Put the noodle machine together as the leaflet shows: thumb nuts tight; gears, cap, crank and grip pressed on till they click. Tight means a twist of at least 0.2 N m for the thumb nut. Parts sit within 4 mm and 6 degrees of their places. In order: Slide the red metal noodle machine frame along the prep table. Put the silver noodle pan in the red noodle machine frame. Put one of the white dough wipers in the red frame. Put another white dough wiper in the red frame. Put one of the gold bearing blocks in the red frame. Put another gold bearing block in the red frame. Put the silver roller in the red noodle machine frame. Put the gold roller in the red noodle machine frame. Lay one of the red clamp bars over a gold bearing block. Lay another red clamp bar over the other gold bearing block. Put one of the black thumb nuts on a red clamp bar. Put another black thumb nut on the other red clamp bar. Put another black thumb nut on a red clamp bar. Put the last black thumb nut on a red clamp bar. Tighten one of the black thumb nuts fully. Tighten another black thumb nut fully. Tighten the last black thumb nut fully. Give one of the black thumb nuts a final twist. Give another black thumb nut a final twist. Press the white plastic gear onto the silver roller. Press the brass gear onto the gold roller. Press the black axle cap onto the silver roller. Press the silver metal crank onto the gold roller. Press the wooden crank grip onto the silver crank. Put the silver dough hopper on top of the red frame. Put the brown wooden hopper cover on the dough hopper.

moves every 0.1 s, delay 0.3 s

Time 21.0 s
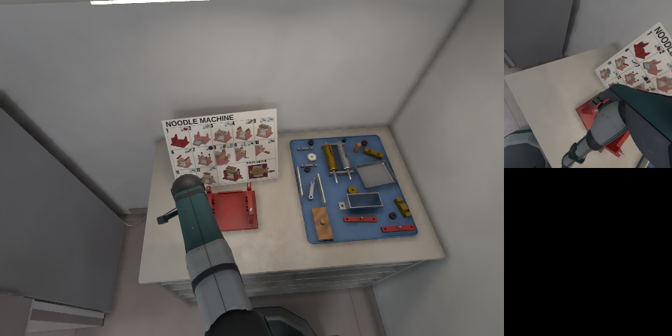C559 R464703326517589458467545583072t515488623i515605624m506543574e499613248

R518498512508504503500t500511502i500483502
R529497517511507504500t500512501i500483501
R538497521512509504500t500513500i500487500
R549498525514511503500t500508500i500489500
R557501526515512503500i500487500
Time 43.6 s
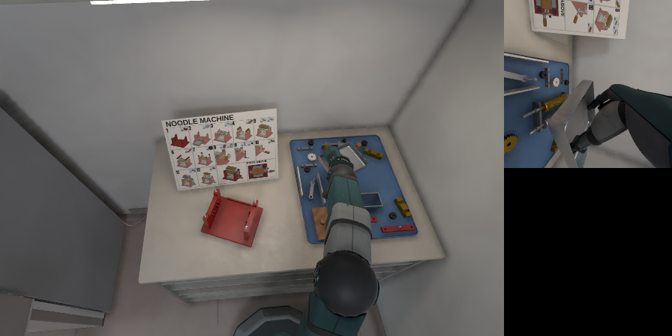C559 R587702382564571529459499591051t515502627i515591627m506544574e542620269

R499499500
Ri500545476 B500500505
Rt500455478 B500500517
B500500533
R499500500500500500500i500545476 B500500547
R499500500t500455478i501545476 B500500559
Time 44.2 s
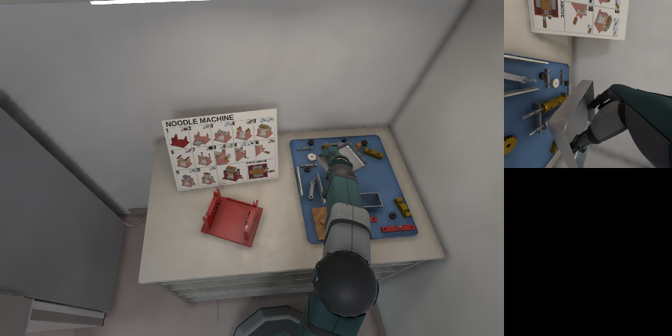C559 R581702384563571531456499590050t515502627i516592627m506544574e541620269

R499500500 B500500568
R499499500i500545476 B500500574
Rt500456479i500545476 B500500576
Ri499545476 B500500575
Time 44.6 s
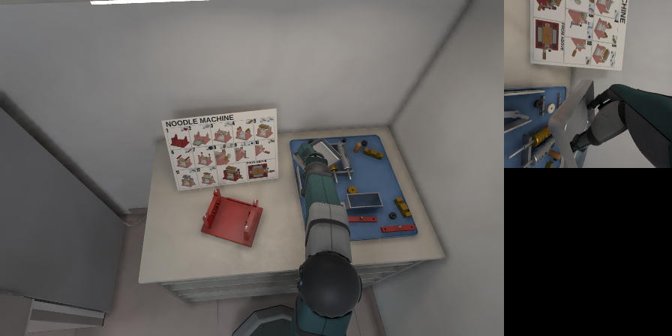C559 R556702388558571540444499583051t517502627i516592627m506544574e532620269

Ri499545476 B500500572
B500500565
B500500554
B500500542
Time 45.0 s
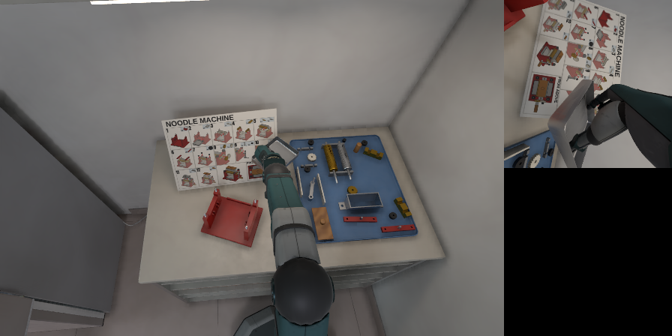C559 R518702388548571552427499568050t517502627i516592627m506544574e521620266

R500500500t499457480i499544476 B500500528
R501500500i498544476 B500500513
R502500500i498544476
Rt499458481 B498500499
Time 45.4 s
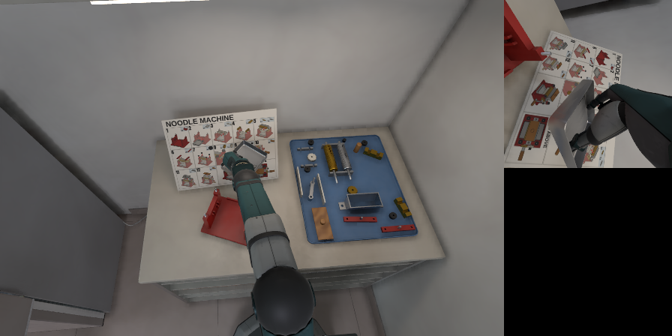C559 R496702384541571558419499558050t517502627i516592627m506544574e515620263

Ri499544476 B496500499
B494500499
B493500499
Ri500544476 B492500500
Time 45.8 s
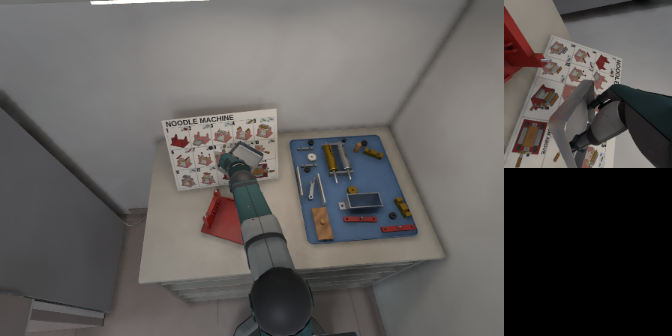C559 R497702383541571558419499558050t517503627i515592627m506544574e516620263

Ri500544476 B491500500
Ri500544476 B490500500
Ri500544476 B490500500
Rt500458481 B489500500
